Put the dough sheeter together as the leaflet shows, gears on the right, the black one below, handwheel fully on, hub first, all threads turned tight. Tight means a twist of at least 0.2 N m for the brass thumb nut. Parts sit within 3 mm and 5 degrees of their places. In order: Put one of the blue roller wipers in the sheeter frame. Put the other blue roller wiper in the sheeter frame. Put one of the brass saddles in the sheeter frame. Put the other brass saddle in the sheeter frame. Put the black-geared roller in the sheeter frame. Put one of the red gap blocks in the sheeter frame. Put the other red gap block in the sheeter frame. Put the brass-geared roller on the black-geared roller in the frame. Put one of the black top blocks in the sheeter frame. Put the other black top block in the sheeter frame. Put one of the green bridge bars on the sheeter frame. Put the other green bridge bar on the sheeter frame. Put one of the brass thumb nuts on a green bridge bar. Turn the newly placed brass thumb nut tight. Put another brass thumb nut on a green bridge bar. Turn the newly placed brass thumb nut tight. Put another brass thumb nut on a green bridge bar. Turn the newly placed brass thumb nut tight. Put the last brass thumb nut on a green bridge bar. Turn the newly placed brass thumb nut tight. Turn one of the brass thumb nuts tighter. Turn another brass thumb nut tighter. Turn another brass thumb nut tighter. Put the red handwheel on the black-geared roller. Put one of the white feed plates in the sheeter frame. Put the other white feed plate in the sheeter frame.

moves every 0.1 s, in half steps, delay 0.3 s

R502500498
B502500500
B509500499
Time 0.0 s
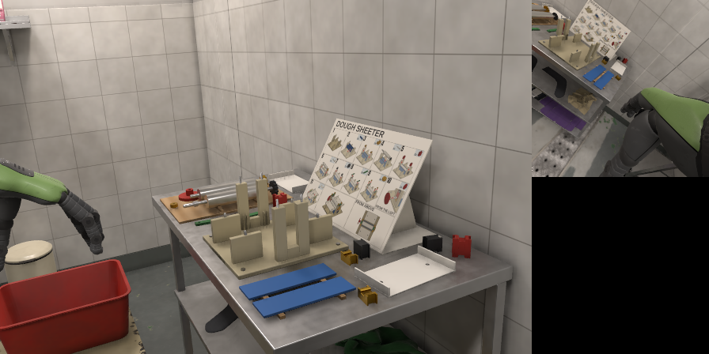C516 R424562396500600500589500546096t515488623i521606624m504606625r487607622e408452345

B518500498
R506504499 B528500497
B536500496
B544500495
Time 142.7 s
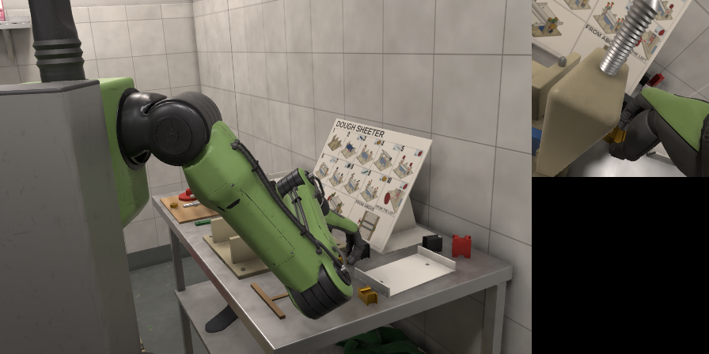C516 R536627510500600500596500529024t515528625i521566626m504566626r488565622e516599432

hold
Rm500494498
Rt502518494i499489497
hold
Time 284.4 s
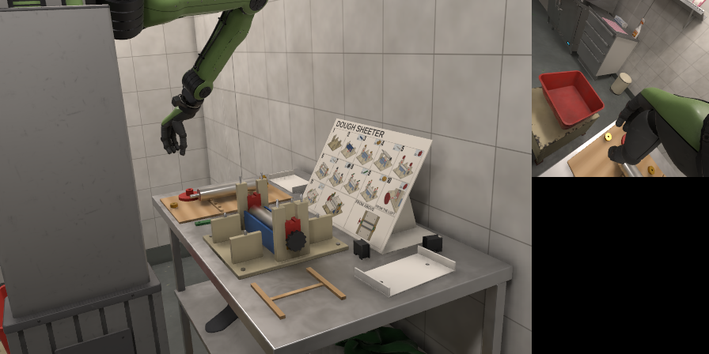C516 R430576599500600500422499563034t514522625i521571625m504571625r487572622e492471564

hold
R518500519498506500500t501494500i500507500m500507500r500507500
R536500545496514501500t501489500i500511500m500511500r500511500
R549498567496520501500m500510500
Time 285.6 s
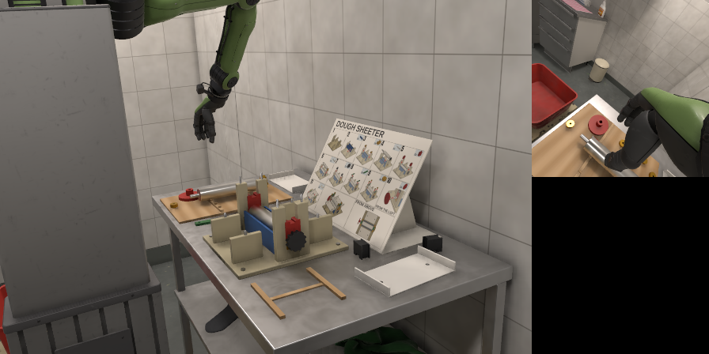C516 R452571629495600496445501584056t515511625i521582625m504582625r487582622e488467568

R525478523500510502500
R512488510
R504494501
hold
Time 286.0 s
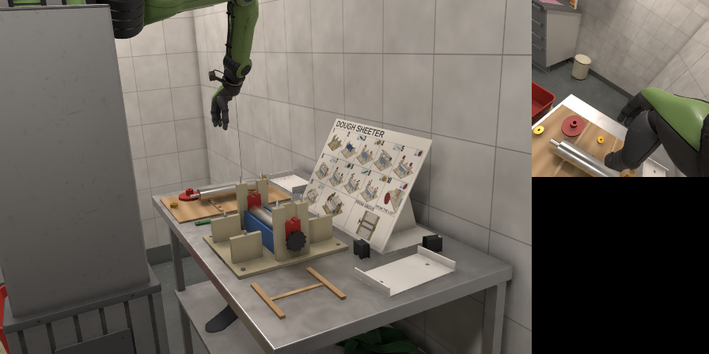C516 R461565639492600496456501590056t515511625i521582625m504582625r487582622e487466569

hold
hold
R501504494
R501516494e498516500
R499528496e498528500
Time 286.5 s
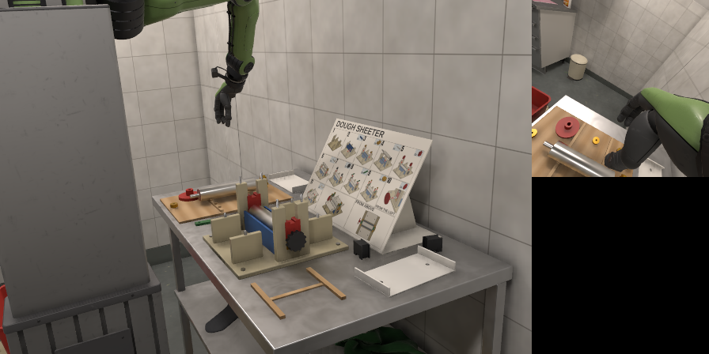C516 R462563641492600496458500591056t515511625i521582625m504582625r487582622e486466569

R500538498e498538502
R500546498e497542503
R502554498e495544505
R502552498e497544503
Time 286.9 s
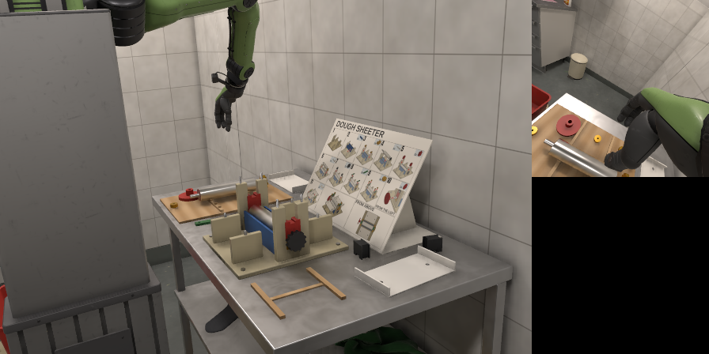C516 R462568641492600496458500591056t515511625i521582625m504582625r487582622e486469569

R500548498e498542502
R500544500e498542500
R500544500e498542500
R500546500e498542502
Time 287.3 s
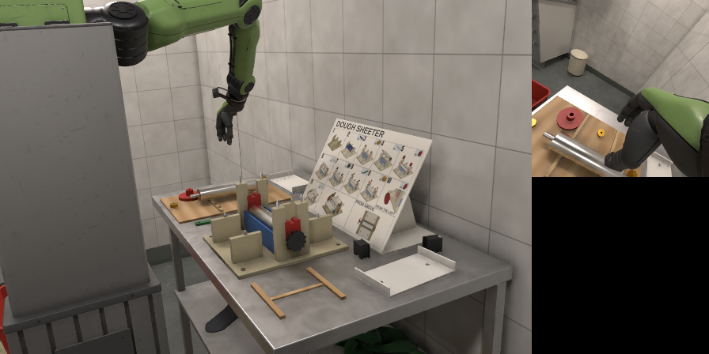C516 R462581641493600496459501591056t515511625i521582625m504582625r487582622e486482570

R500546500e498542500
R500546500e498542500
R500546500e498542500
R500544500e500542500
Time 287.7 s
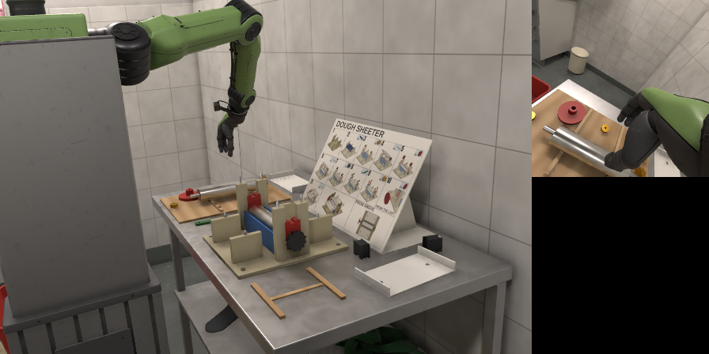C516 R462589641493600496459501591056t515511625i521582625m504582625r487582622e486489570

R500546500e498542500
R500546500e500544500
R500542498e500542500
R500532498e502542498
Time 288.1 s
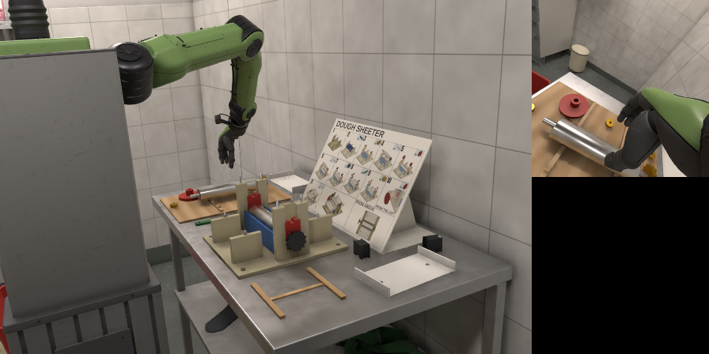C516 R462599641493600496459501591056t515511625i521582625m504582625r487582622e486499570

R502520498e502528498
R502508498e500512500
hold
hold
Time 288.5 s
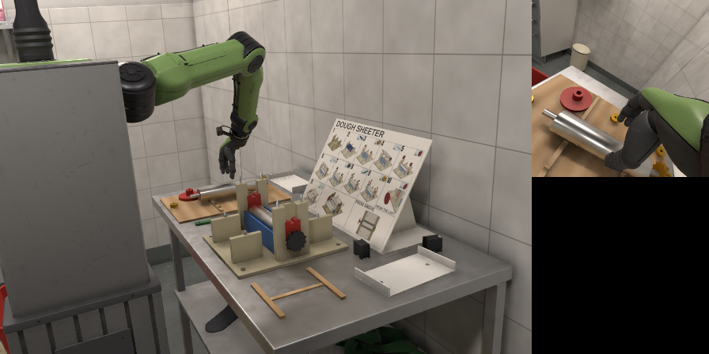C516 R462608641492600496458500591056t515511625i521582625m504582625r487582622e486509569

hold
hold
hold
R501508496e500508500
R501522496e500524500
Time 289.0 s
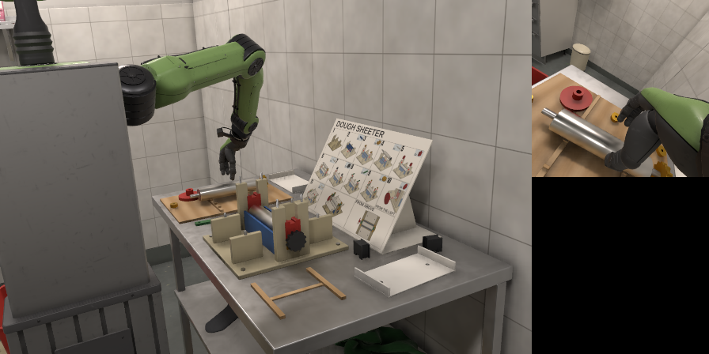C516 R462608641492600496458500591056t515511625i521582625m504582625r487582622e486510569

R501538496e498536502
R500548498e497542503
R500550498e497544503
R500544498e498542500
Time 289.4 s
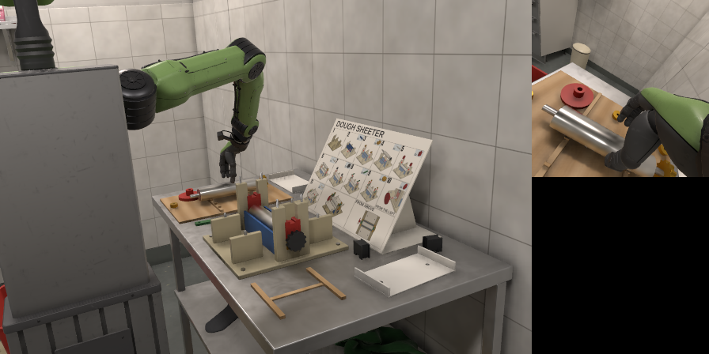C516 R462612641492600496458500591056t515511625i521582625m504582625r487582622e486513569

R500532498e500538500
hold
hold
R501496496
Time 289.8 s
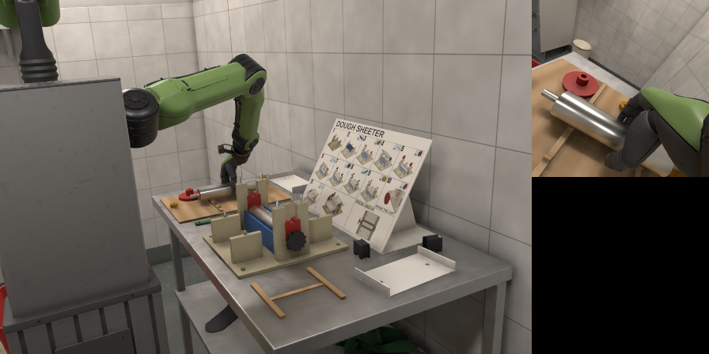C516 R462622641492600496458500591056t515511625i521582625m504582625r487582622e486523569

hold
hold
Rt500505500i500497500m500497500r500497500
Rt500506500i500495500m500495500r500495500
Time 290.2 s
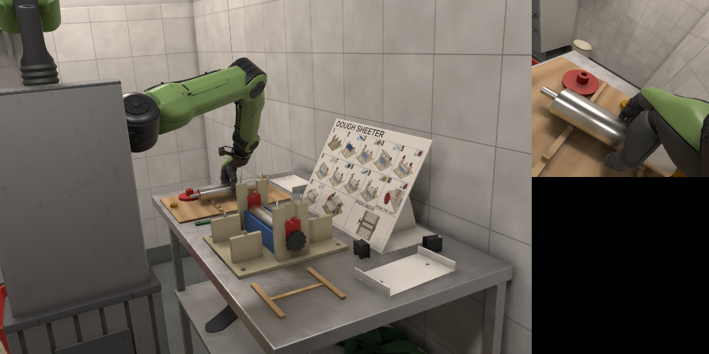C516 R462623641492600496458500591056t515511625i521582625m504582625r487582622e486525569

Rt500506500i500495500r500495500
Rt500505500i500495500m500495500r500495500
Rt500504500i500495500m500495500r500495500
Rt500504500i500495500m500495500r500495500
Rt499504500i500496500m500495500r500495500
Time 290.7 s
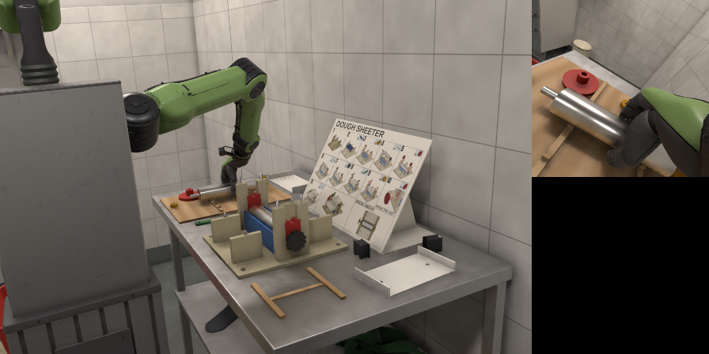C516 R462623641492600496458500591047t515517625i521578625m504578625r487578622e486525569

Rt499505500i500501500m500495500r500495500
Rt500501500i501500500m500501500r500499500
Rt501513497i500493499m500498499r500498499
Rt502526492i500485497m500494498r501496499
